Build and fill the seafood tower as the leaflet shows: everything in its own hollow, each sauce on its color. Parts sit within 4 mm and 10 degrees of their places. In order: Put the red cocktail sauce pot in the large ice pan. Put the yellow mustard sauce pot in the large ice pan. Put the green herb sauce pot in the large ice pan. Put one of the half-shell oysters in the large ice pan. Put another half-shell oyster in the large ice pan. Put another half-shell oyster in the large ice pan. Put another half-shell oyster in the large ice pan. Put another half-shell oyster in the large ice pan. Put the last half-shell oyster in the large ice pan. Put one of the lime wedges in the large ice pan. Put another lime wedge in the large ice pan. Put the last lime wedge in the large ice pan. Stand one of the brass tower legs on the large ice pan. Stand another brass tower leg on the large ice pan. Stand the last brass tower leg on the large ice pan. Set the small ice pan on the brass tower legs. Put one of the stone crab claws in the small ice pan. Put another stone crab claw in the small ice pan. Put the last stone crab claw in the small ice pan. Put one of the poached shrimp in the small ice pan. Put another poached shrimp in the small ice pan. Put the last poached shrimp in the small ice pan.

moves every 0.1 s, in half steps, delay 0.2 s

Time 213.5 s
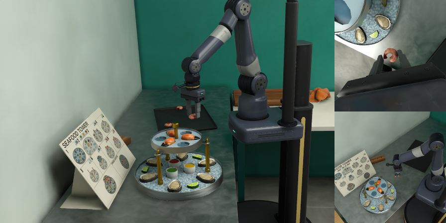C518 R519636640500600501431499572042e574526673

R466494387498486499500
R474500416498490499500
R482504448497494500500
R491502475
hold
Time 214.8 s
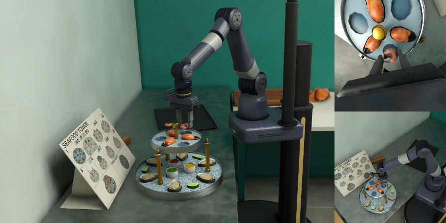C518 R510634610500600500421500562042e564533659

R502510501
R502522501
R502524501
R500522503
R500518503
R500514503
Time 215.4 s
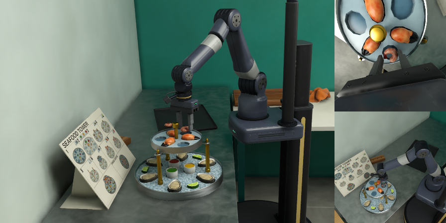C518 R510639610500600500421500562042e563534657

R503508502
R503504502502500501513
hold
hold
hold
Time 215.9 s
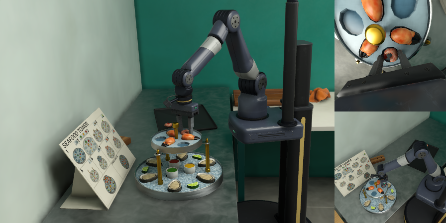C518 R510642610500600501421500562052e562535656

hold
hold
R500484503
R498472509
R496472535498502499500
R492480565498506499503
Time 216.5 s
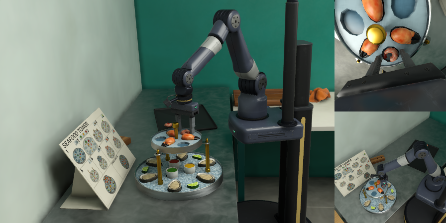C518 R510639610500600500421500562055e563534657

R488490597500510500500
R484500617502512501500
R483508626500516500500
R483512626500520500500
R483516629502520501500
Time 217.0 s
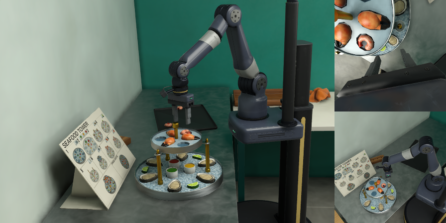C518 R506638635500600500427500569058e566529670

R484518627502520501500
R483520626500520500500
R483524626501520498500
R483528626503520500500
R483530626502522501500
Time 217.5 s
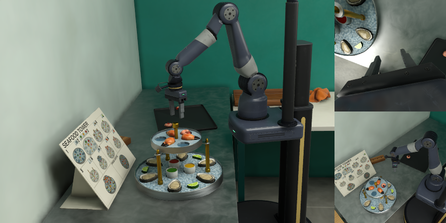C518 R501643669500600499442501581058e563528682

R484530622502520501500
R484534622502520501500
R482538623502520501500
R482540623503520500500
R482544620503522500500
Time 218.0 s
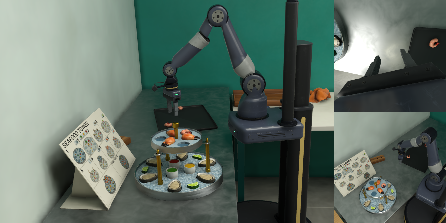C518 R497652702500600499459501591058e555532694

R482548618502522501500
R483554616502520501500
R484558612502518501500
R486564603503516500500
R487564591503514500500
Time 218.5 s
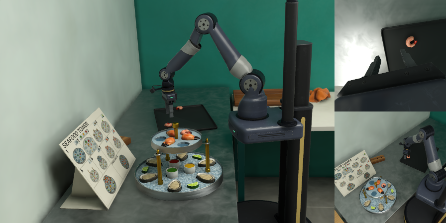C518 R492666734500600499477501597058e543543712

R490552565502510501500
R494536541500506500500
R496518518
hold
R501500498502500501500
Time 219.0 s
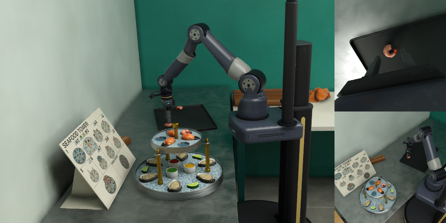C518 R490678750501600499485501599058e537554723

R501498498
R501500498
R501510498
R501522498500502500500
R501524498
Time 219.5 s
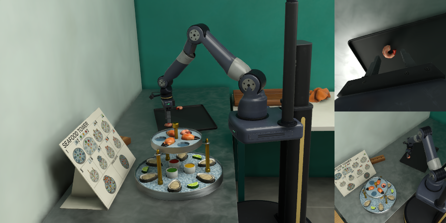C518 R490679749500600500485500599058e536555723

R500518500500500500481
R501512498
R501508498
hold
hold
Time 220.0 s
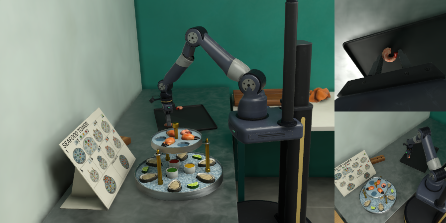C518 R490683749500600500485500599043e534558724

R501484498
R501462496500500500496
R500432480500502503500
R500410457
R499408430500502500500
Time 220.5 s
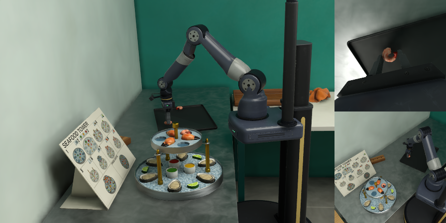C518 R490675748500600500486500599043e538552721

R497420409500504497500
R496430398498506499500
R495436389498506499500
R497444386498506499500
R497450384500508500500
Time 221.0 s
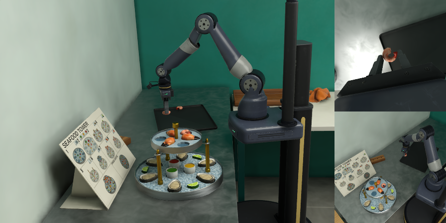C518 R489654723500600501490499599043e547538704

R497454381499508502500
R495458379497506500500
R495462377498506499500
R495466379498508499500
R495468377497508500500
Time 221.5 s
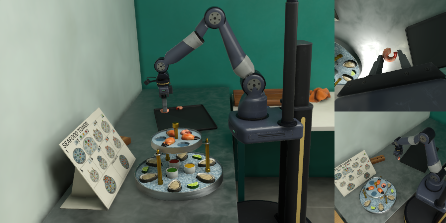C518 R487642692500600501496499600043e554532689

R495468377499506502500
R495472377500506500500
R495476377498508499500
R495478377497508500500
R495478377497506500500
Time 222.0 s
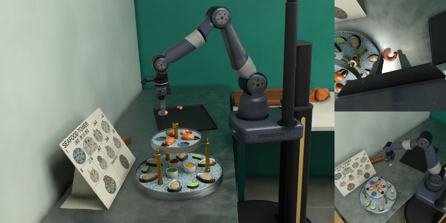C518 R486635658500600501503499600043e556532677

R495482377498506499500
R496486375500508500500
R496490378499508502500
R496494378497506500500
R496502382498504499500
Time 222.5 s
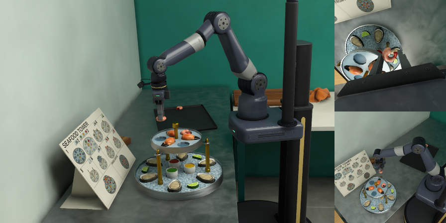C518 R485630624500600501510499599043e552538662

R495510392500504500500
R498518428
R500522462
R500514487497500500500
hold
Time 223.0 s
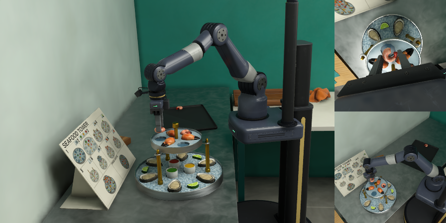C518 R484634600500600501513499599043e547548649

R502498501
R502498501
R502500501
R502510504
R502520504500498500500
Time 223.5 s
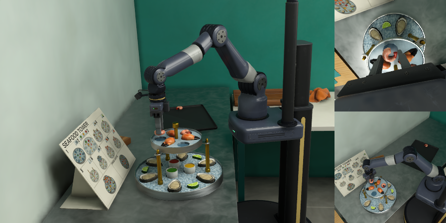C518 R484634599500600500513500599043e547548648

R502524504
R502520501
R502516501
R503514502
R502510504
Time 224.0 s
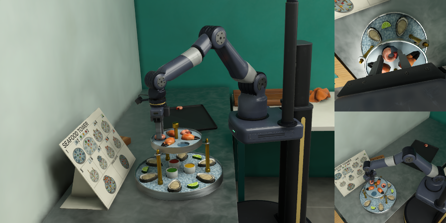C518 R484640599500600500512500599043e545550647

R500504503499500502513
hold
hold
hold
hold
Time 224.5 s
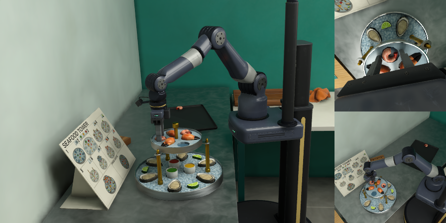C518 R484642599500600500512500599056e545550647

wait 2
R503482502
R503464510
R506456538
R509460573500502500500
R513472604500506500500
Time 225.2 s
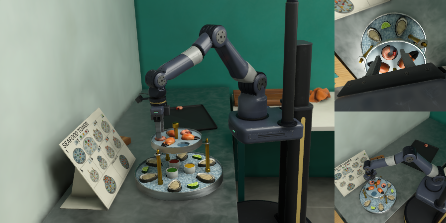C518 R484636602500600500512500599056e547547650

R513486619500510500503
R514496625501512498500
R516500629501514498500
R516504629500516500500
R516506626502518501500
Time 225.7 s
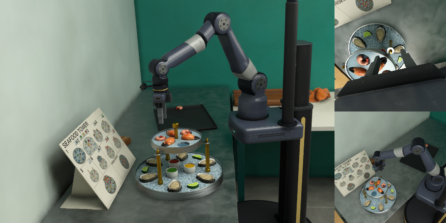C518 R487633633500600500521500598059e554535667

R516510626502518501500
R516512626500518500500
R516514626501520498500
R514516625503520500500
R514518628503520500500
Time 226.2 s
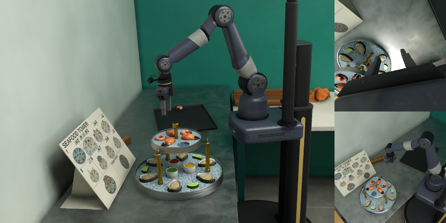C518 R491636667500600499538501593059e560530681

R514518625500518500500
R515520624500518500500
R514520622502518501500
R514522625503520500500
R514522625503520500500
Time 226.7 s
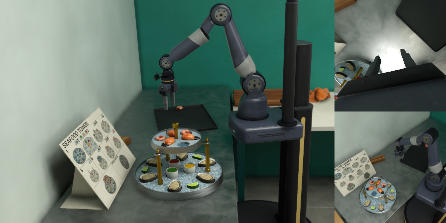C518 R495642701500600499554501584059e560530693

R512524624502518501500
R513526627502520501500
R512526624501520498500
R512528624501520498500
R512528624503518500500
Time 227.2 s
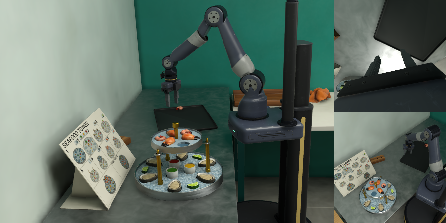C518 R498648734500600499568500573059e556534708

R514528622502518501500
R514530622502520501500
R513532619501518498500
R513534619501518498500
R512536621502520501500
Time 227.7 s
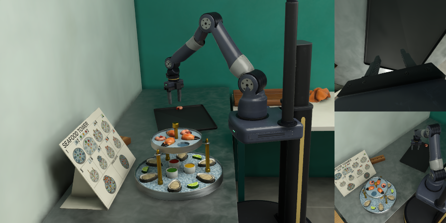C518 R502656767500600499580500560059e552544726

R512538621502520501500
R512538621502518501500
R512540618503516500500
R513542614503514500500
R512546611502510501500
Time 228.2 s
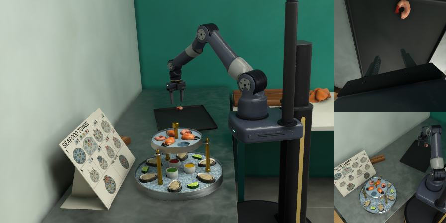C518 R506667800500600500589500545059e550561746

R511546603502508501500
R508536575500506500500
R506524545
R502510520
R499502504
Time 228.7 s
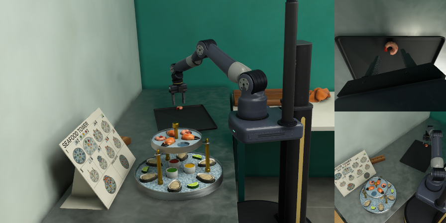C518 R508677823500600499592500539059e550582760

hold
R500498497
R501500498
R501510498502502501500
R501520498
R501522498
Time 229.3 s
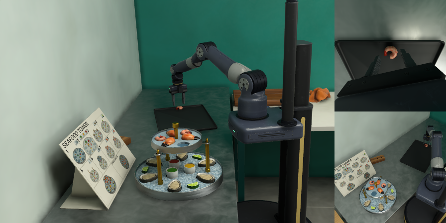C518 R508678824500600500592500539059e550583760

R501518498500500500481
R501512498
R501506498
hold
hold
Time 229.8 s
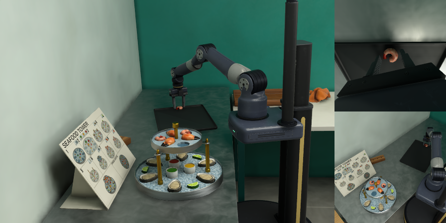C518 R508683824500600500592500538045e549586761

hold
R501500498500500500496
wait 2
R501482498
R500460497
R500432497
R502420491
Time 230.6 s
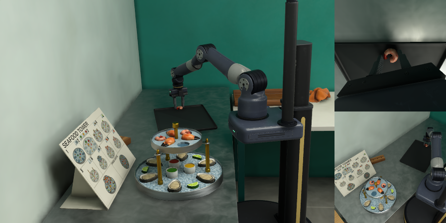C518 R508681824500600500592500538042e550583760

R500418467
R499428436
R499434408
R501440389
R501444379
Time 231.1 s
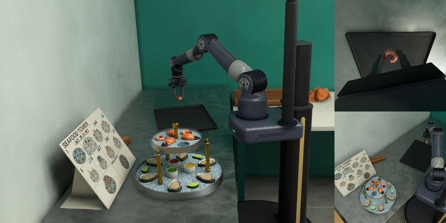C518 R508661815500600500592500538042e552563750

R500450380
R499452378
R500454376
R499458378
R499460375
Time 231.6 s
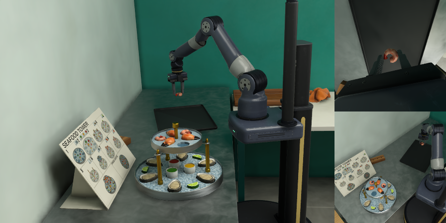C518 R508648783500600501592500538042e557542729

R499460375
R499462375
R499464375
R497464374
R497464374
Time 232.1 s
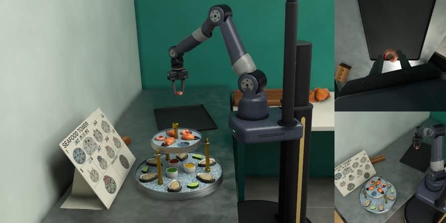C518 R508637749500600501592500538042e566530708

R499466375
R499468375
R497470374
R497472374
R497472374
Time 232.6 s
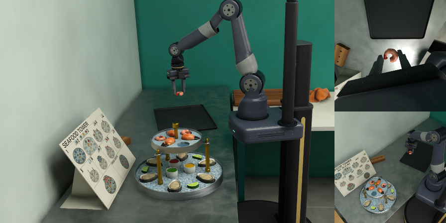C518 R508629715500600501592500538042e577524693

R497472374
R496472372
R497474374
R497476371
R497478371
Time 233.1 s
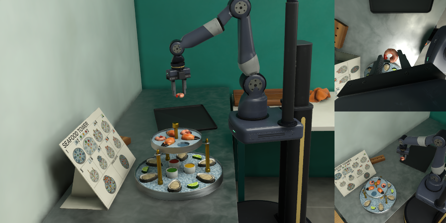C518 R507621681500600501592500538042e582523686

R497480368
R497482371498502499500
R495482369
R496486372
R497488371
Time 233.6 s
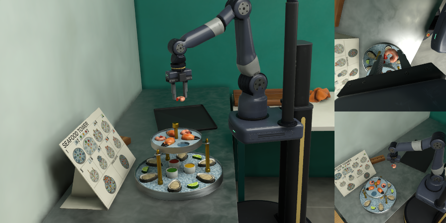C518 R507616647500600501593500538042e577525678

R498492369
R498496369
R498502369
R497510374
R498524376
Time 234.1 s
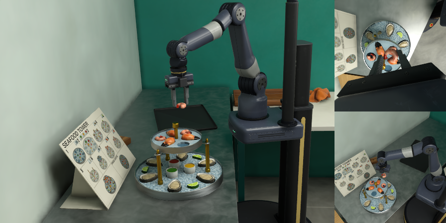C518 R507614612500600501593500537042e567531661

R498540382
R500562416
R500578452
R499572482
R501550496
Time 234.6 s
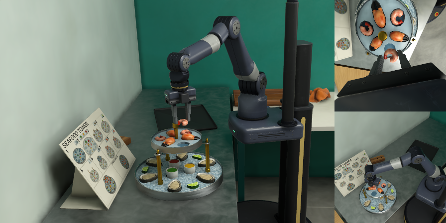C518 R506625583500600501593499537042e559543643

R502524501
hold
hold
hold
R499510504
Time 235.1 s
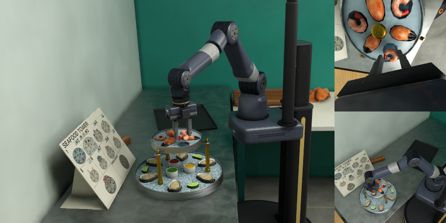C518 R506634581500600500593500537042e558545641

R499522507
R501526506
R502522504
R500518503
R500512503
R502508501
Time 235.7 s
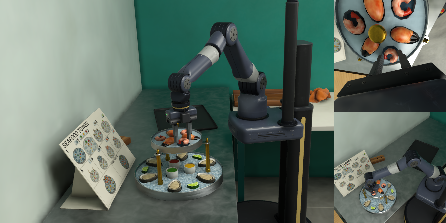C518 R506640582500600501593500537042e556547640

R502504501500500500513
hold
hold
hold
hold
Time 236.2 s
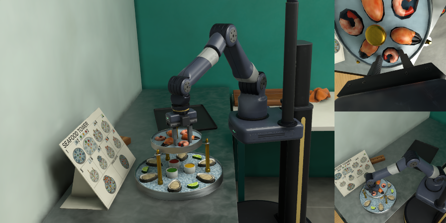C518 R506642582500600501593500537055e556548640

hold
R502480504
R502456507500500500540
R505426519499500502540
R509404540500500500540
R516404571500500500540
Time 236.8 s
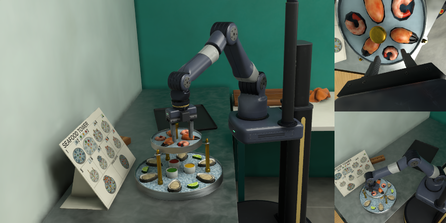C518 R506634584500600500593500537069e558544643

R520420594500500500532
R525440611
R526456619
R527468628
R526480627
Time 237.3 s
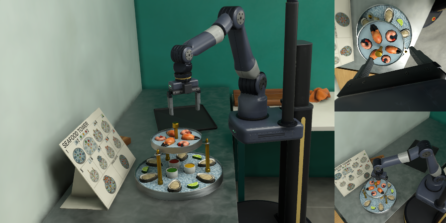C518 R512614609499600500593501538110e571529664

R527488628
R527496631
R527504625
R524508612
R519512589
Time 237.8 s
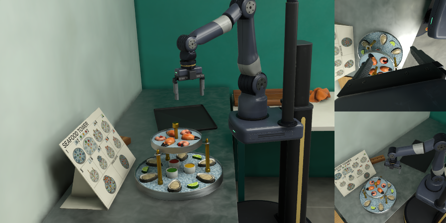C518 R519612642499600500593501538110e587522682

R511514554
R505510526
hold
hold
hold
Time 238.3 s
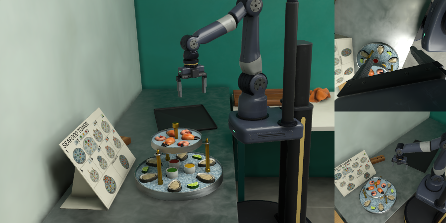C518 R521614656500600500593500538110e593522686

hold
hold
R499500502
hold
hold
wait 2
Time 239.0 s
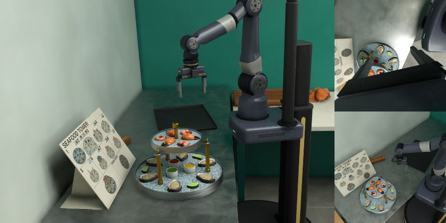C518 R521614655500600500593500538110e592522686

hold
hold
hold
hold
hold
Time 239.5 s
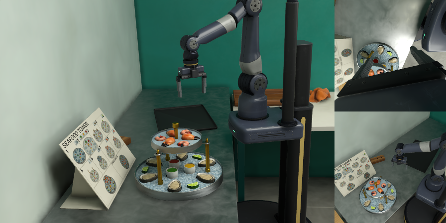C518 R521614655500600500593500538110e592522686

done
